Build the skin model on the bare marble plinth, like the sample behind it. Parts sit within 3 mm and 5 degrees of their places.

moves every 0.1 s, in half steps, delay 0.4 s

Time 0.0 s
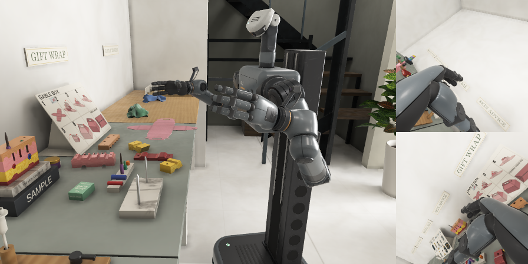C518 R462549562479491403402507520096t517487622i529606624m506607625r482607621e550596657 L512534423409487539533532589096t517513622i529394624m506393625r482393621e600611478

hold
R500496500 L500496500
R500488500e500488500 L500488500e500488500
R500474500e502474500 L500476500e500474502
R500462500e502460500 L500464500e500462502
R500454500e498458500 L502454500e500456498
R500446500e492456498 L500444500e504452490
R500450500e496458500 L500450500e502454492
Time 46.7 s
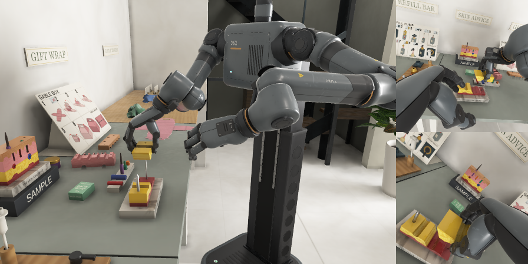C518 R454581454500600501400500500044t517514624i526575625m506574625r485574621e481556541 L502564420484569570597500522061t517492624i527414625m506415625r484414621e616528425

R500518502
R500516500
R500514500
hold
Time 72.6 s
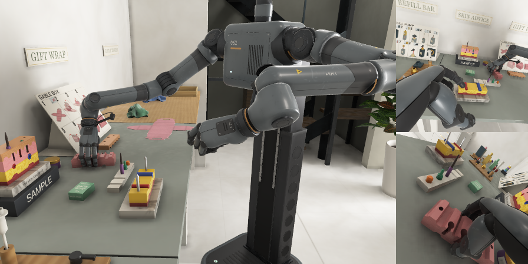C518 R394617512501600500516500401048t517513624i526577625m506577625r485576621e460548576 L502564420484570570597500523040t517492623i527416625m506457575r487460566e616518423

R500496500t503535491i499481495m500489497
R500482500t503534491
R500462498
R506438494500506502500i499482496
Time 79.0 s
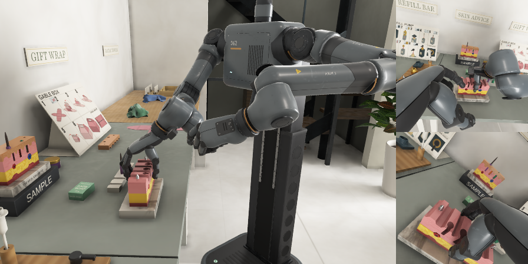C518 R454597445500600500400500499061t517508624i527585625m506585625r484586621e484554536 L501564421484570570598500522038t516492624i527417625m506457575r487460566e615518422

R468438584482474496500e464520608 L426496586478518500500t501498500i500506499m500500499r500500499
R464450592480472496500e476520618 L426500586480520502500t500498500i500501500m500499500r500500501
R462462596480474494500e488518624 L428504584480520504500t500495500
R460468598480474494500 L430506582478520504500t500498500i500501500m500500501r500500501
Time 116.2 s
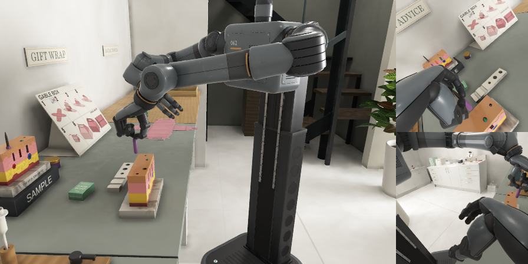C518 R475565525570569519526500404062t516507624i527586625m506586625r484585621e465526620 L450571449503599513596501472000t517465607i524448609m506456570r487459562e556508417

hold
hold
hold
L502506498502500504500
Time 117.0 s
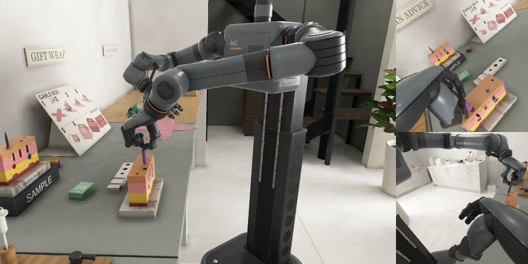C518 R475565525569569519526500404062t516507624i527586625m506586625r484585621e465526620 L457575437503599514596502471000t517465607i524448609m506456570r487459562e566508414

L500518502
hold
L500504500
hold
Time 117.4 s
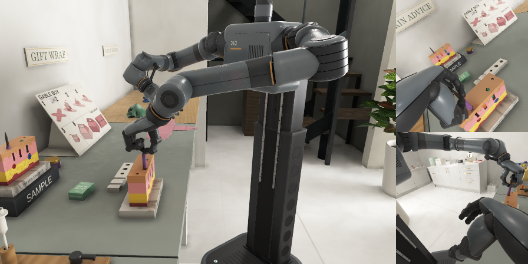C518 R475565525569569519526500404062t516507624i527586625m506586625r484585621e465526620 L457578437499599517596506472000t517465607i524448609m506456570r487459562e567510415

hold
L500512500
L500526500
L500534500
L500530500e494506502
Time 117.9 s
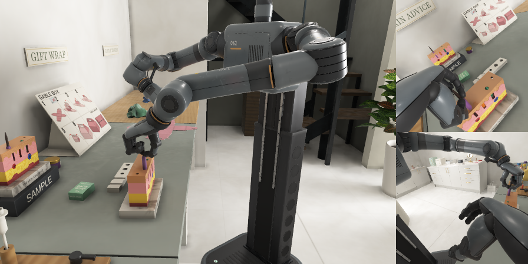C518 R475565525569569519526500404062t516507624i527586625m506586625r484585621e465526620 L457580437499599517596506472000t517465607i524448609m506456570r487459562e567511415

Re498494500 L500524500
L500516500i500502499
L502510500t500499500i500501500
Lt500501500i500499500
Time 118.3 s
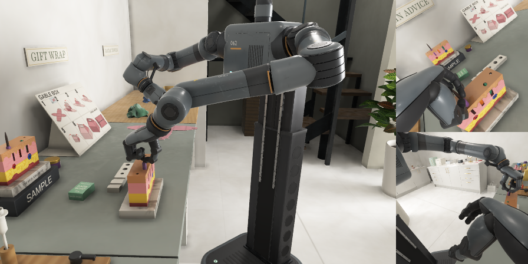C518 R475565525569569519526500404062t516507624i527586625m506586625r484585621e465526620 L457586437499599517596506471000t517465607i524448609m506456570r487459562e566514415

Lt500502500i500498500
Lt500503500i500498500
Lt500503500i500497500
Lt500505500i501492500m500500501r500500501
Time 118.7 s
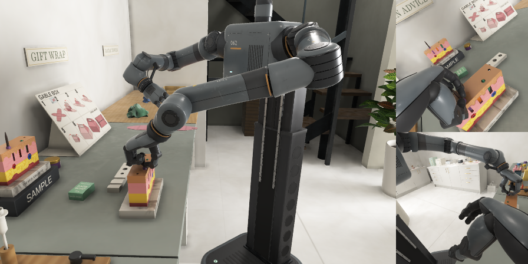C518 R475565525569569519526500404062t516507624i527586625m506586625r484585621e465525620 L457588437499599517596506472000t517465607i524448609m506456570r487459562e565514416

Lt500503500m500500503r500501503
Lt500501500m500500504r500501504
hold
Lm500500502
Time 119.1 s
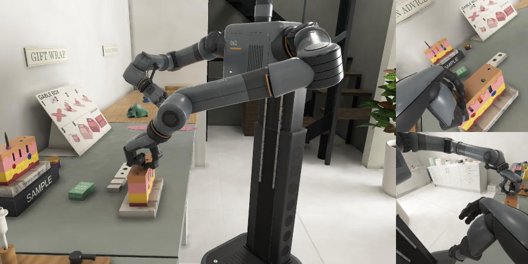C518 R475565525569569519526500404062t516507624i527586625m506586625r484585621e465525620 L457588437499599517596506472001t517468607i525445609m506456570r487459562e565514416

Lr500500501
Lm500500501
hold
hold
Rt500494500i501506500m500506500r499506500 L500478498
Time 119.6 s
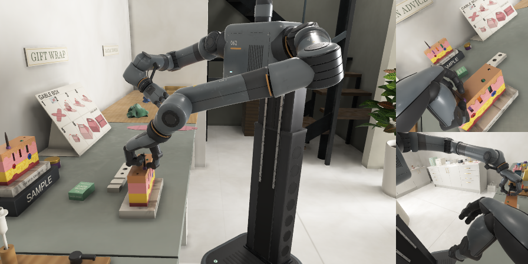C518 R475565525569569519526500404062t516507624i527586625m506586625r484585621e465525620 L457588437499599517596506472006t517470607i525438609m506456574r487460566e565514416

Rt500490500i501511500m500511500r499511500 L500454496
L500438494
L504434496t500502500i500497500
L514420498t500508500i501491500
L530416504t500512501i501486500
L552426510t500516505i501484505
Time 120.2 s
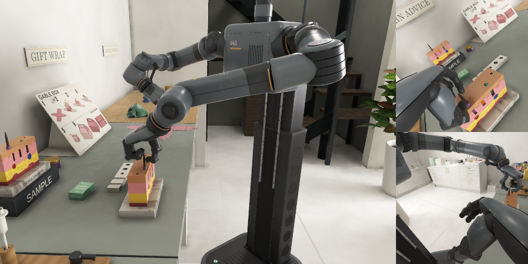C518 R475565525569569519526500404077t516500624i528594625m506594625r483593621e465525620 L457582436499599517596506472006t517470607i525438609m506456575r487460567e566512415

L570444516t500517511i501483512
L568472516t500517514i501484514e562466498
L552494512t500515511i501486510
L528504506t500509505
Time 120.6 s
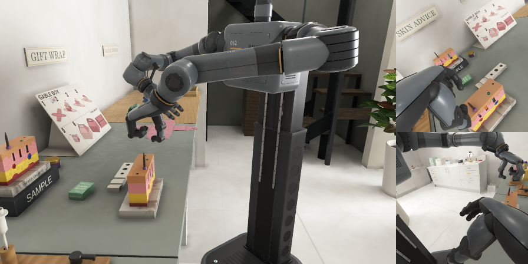C518 R475565525570569519526500404083t516497624i528596625m506597625r483596621e465525620 L462565436499599517596506472021t517479608i526427610m506456575r487460567e572505413

L508504502i500497501
Lt500502500
hold
hold
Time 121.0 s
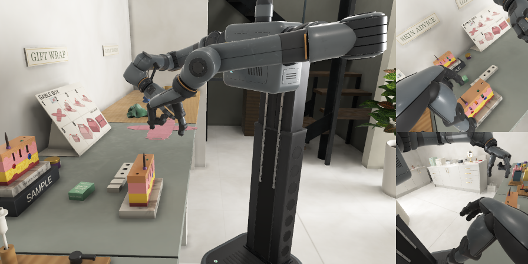C518 R475564525569569519526500404083t516497624i528596625m506597625r483596621e465525620 L475560439499599517596506472052t517500623i528406625m506456575r487460567e584498413

hold
hold
hold
hold
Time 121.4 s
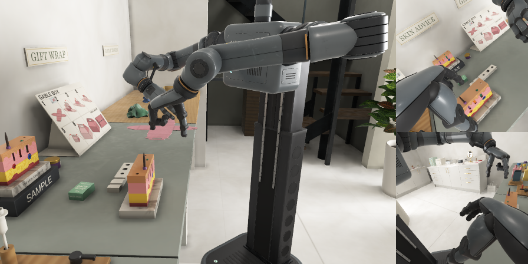C518 R475565525569569519526500404083t516497624i528596625m506597625r483596621e465525620 L475560439499599517596506472056t517503624i528405625m506456575r487460567e585498413

hold
hold
hold
hold
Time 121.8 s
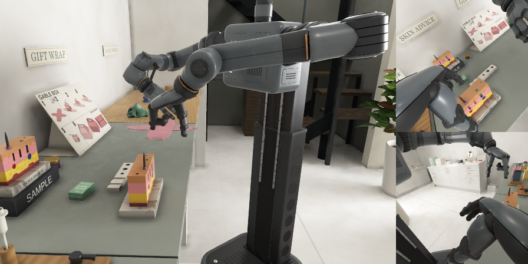C518 R475565525569569519526500404083t516497624i528596625m506597625r483596621e465525620 L475560439499599517596506472056t517503624i528405625m506456575r487460567e585498413

hold
hold
hold
hold
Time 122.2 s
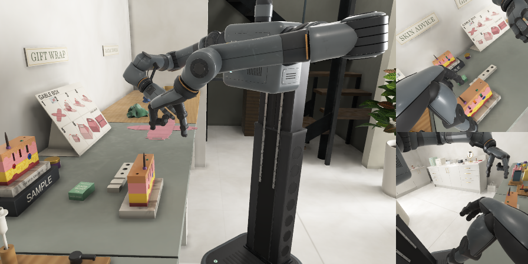C518 R475565525569569519526500404083t516497624i528596625m506597625r483596621e465525620 L475560439499599517596506472056t517503624i528405625m506456575r487460567e585498413

done
